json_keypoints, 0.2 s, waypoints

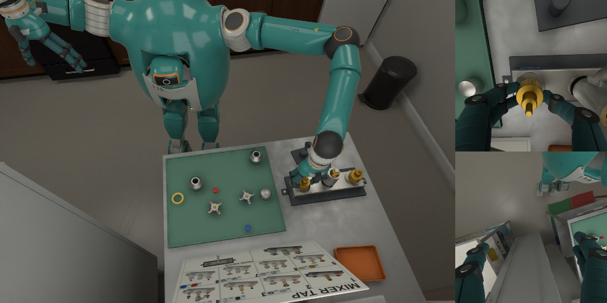R 289 -247 389, 0 0 -100, 0 100 0, 126, tips 0 -75 146, 12 74 147, -12 74 147. L 418 509 74, 1 -1 -100, -19 98 -1, 30, tips 0 23 145, 12 -24 146, -12 -24 146. Base. Camera 794 306 877, -50 -7 -86, -13 99 -1
{"right": {"points": [289.3, -246.9, 508.8, 289.1, -319.8, 388.7, 289.2, -173.7, 388.9], "thumb": [0.0, -74.9, 145.6], "index": [11.5, 73.6, 146.7], "middle": [-11.5, 73.7, 146.7]}, "left": {"points": [417.6, 510.2, 194.1, 413.6, 533.9, 73.9, 422.9, 484.7, 74.3], "thumb": [0.0, 23.4, 144.7], "index": [11.5, -24.0, 146.3], "middle": [-11.5, -23.7, 146.0]}, "base": [0.0, 0.0, 0.000]}

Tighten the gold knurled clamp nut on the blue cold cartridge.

{"right": {"points": [288.9, -247.1, 508.8, 288.8, -320.0, 388.7, 288.8, -173.9, 388.9]}, "left": {"points": [417.1, 509.7, 195.1, 423.7, 526.2, 75.1, 412.9, 492.4, 75.2], "thumb": [0.0, -6.1, 131.0], "index": [11.5, 1.8, 136.5], "middle": [-11.5, 0.2, 137.2]}, "base": [0.1, 0.0, 0.000]}
